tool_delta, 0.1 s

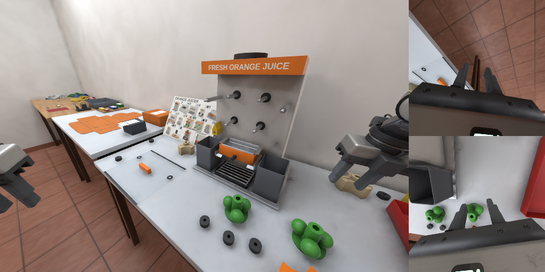R 362 250 266, -2 98 21, 93 10 -36, 44. L -368 231 187, -2 99 15, -97 2 -24, 36. Base. Camera 425, 0 42 91, 100 0 0

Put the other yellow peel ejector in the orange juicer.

R519529511502504535500 L500500500 B500500500
